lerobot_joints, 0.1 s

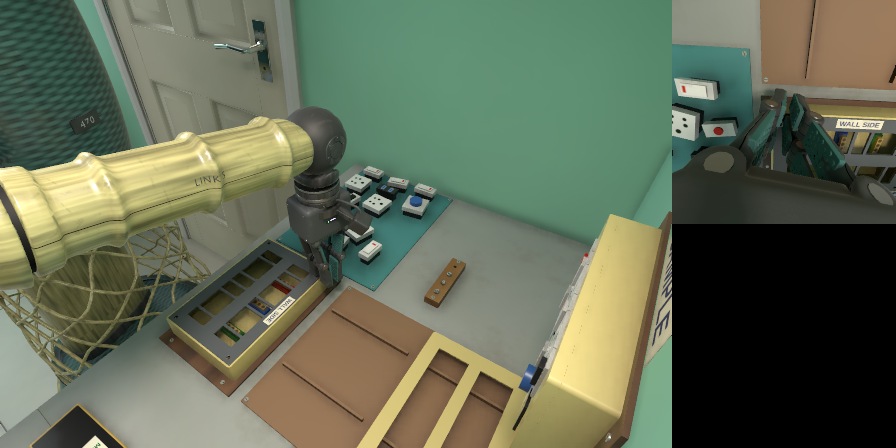R joints 98 35 76 106 -88 -79 99, 716 -65 839, 2 -1 -100, -48 -88 0, 8. Torso joints 562. Camera 924 -485 1321, -31 70 -64, 93 37 -4
{"j1.pos": 97.6, "j2.pos": 35.1, "j3.pos": 75.8, "j4.pos": 105.9, "j5.pos": -88.1, "j6.pos": -79.2, "j7.pos": 98.7, "grip.pos": 7, "t1.pos": 562.3}

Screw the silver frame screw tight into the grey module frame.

{"j1.pos": 98.0, "j2.pos": 35.4, "j3.pos": 75.3, "j4.pos": 106.6, "j5.pos": -88.1, "j6.pos": -79.9, "j7.pos": 125.5, "grip.pos": 0, "t1.pos": 561.0}
